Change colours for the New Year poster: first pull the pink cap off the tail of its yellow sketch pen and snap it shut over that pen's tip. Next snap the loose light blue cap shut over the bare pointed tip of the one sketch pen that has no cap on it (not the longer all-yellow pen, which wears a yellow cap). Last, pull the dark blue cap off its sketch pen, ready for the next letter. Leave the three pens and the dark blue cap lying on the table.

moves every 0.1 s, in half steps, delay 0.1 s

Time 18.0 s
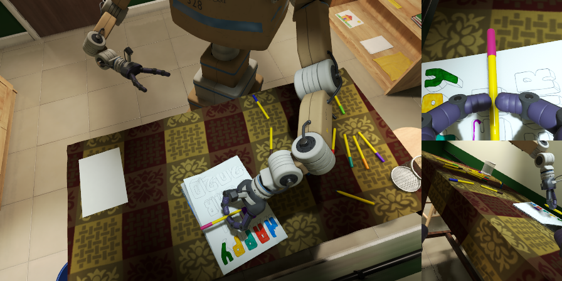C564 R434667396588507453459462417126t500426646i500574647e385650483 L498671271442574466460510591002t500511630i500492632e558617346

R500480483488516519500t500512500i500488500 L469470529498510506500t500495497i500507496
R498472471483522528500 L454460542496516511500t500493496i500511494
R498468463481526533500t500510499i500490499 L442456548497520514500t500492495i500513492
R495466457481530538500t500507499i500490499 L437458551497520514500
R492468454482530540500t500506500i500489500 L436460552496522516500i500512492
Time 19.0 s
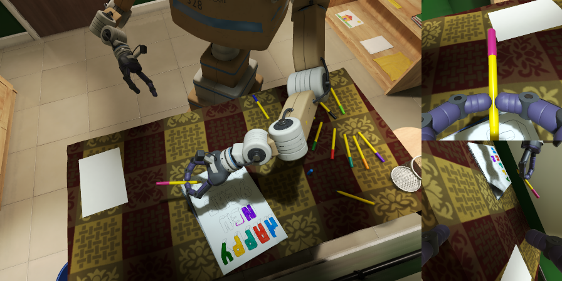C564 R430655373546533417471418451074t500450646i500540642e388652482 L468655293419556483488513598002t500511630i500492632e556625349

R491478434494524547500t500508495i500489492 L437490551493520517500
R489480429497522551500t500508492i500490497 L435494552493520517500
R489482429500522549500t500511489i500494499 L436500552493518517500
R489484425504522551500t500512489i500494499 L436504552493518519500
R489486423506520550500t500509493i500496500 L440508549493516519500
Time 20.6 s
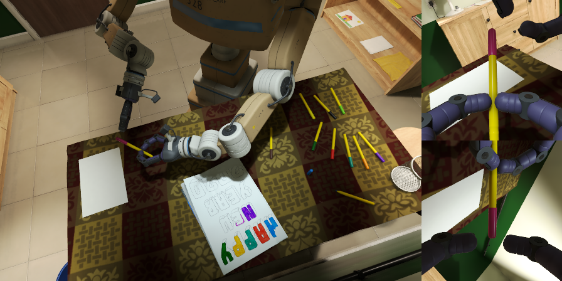C564 R421648330473547416532422447024t500478630i500519630e399634433 L432659320404526507515527595002t500511630i500492632e535631356

hold
hold
R500506485500502504500
R495512468502504507500
R491512468500504506500 L502496505
R491508479
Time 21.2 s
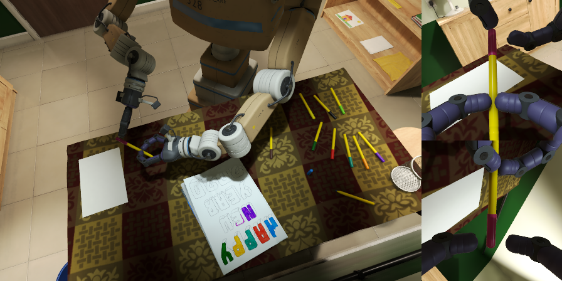C564 R420650326470546417533423445025t500479630i500520631e400632431 L432659320404526507514527595002t500511630i500492632e535631356

R495502490
hold
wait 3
Rt500505500i500495500
hold
Rt500505500i500495500
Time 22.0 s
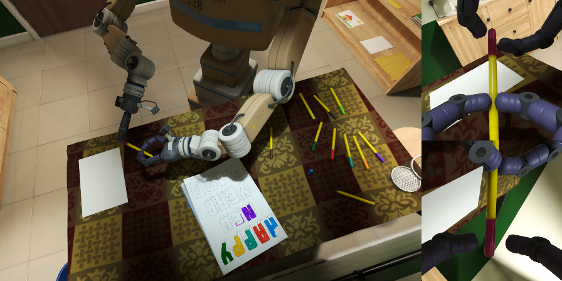C564 R420651323470546416534423446023t500480630i500520631e400630429 L432659320404526507515527595002t500511630i500492632e535631356

Ri500495500
Rt500502500i500495500
Rt500503500i500495500
Rt500503500i500495500
Rt500504500i500495500
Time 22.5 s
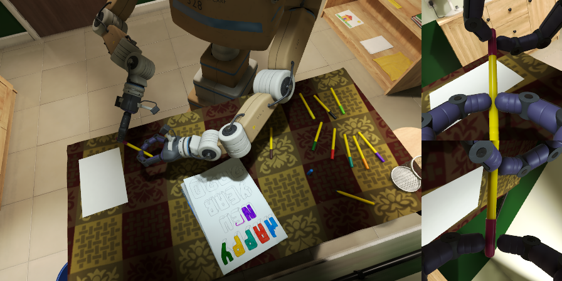C564 R420651323470546416534423446009t500486630i500512631e400630429 L432659320404526507515527595002t500511630i500492632e535631356

Rt500501499i500496498
Rt500506495i500489492
Rt500511491i500482486
Rt500513491i500481486
Rt500513492i500480486
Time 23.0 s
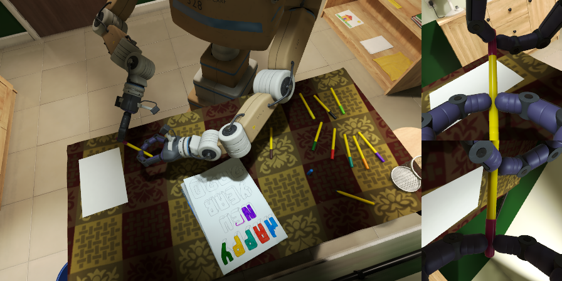C564 R420651323470546416534423446004t500488629i500509630e400630429 L432659320404526507515527595002t500511630i500492632e535631356

Ri500479486
Rt500513492
hold
hold
R499496504 L505498504
R496494505 L507498505
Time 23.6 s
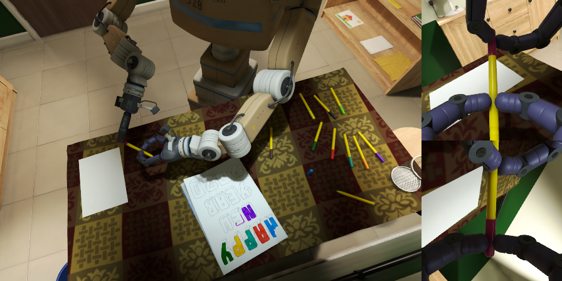C564 R420651323470546416534423446003t500489630i500508630e400630429 L432659320404526507515527595002t500511630i500492632e535631356

R491492505 L509500504i500513491
R494492504 L509500504i500512492
hold
hold
Lt500493496
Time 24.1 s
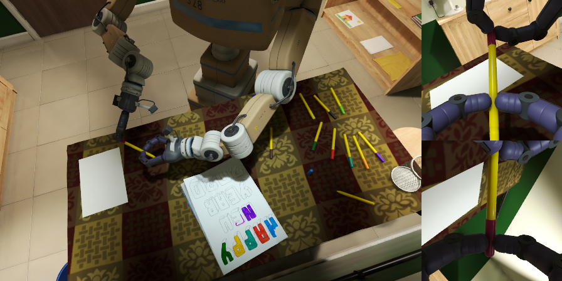C564 R418650324470546416534423446003t500489629i500508630e400630430 L434660319404526507514527595002t500511630i500492632e536632356

hold
R500496504
R493492506t500511493i500482488
R486488508i500483488
R484488509t500510494i500484489
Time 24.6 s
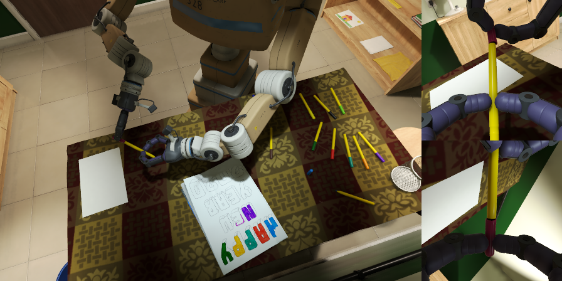C564 R417650324470546416534423446003t500489629i500508630e399630430 L434660319404526507515527595002t500511630i500492632e536632356

R486488508i500485490
R491490505t500509494
hold
hold
R501498503i500486491
R502496505500498500500t500508495 L502496505498500499500
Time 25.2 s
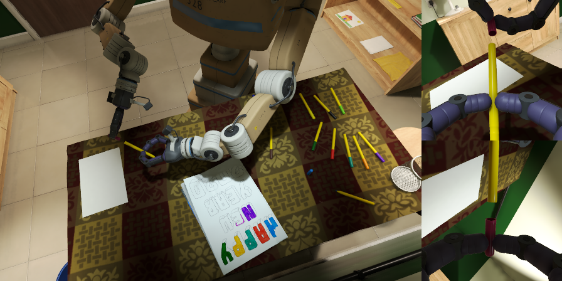C564 R415648325470546416534423446003t500489629i500508630e398630431 L434660319404526507515527595002t500511630i500492632e536632356

R506492511502492505500i500487492e492496503 L510494506486504499500t500494496i500510493
R512488518503484510500t500507496i500488493e488496508 L519492507471510497500t500495497i500509494
R518482524505474515500e484500513 L527490508457518496500
R522480530506468517500i500489493 L533488509446522494500i500508495
R524478531505464519500 L535488509440524494500
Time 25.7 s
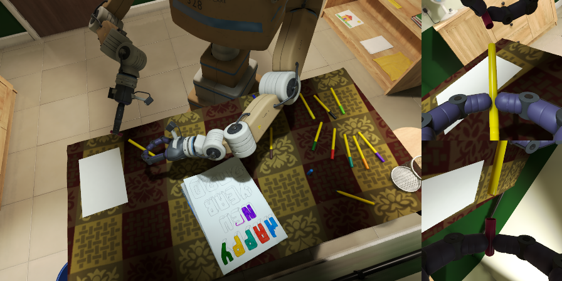C564 R418646328476546414545427449003t500489630i500508631e395630433 L437660320405530509522545587002t500511630i500492632e540632355

R524476531505464521500t500506496 L534488511440526494500
R526478532504464523500 L532488511442528494500
R528480528502464522500 L531490510444530495500i500509494
R528482528500464522500 L530490512443532497500i500508495
R528482526498464521500 L530490512443534497500i500509494
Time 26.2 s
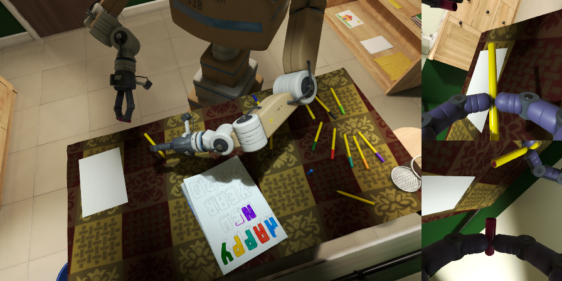C564 R425641336496546411573441466003t500489629i500508630e390630438 L446658322409541512542580543002t500511630i500492632e549630351

R529482524498464521500 L527492513446534496500t500494497i500510494
R527484524496464522500 L525490512446534496500t500493496i500511493
R529484524494464521500 L527492513445536498500i500512492
R530484522492464520500 L525494512447536499500t500492495i500513491
R532486521492464520500 L525492512447538499500
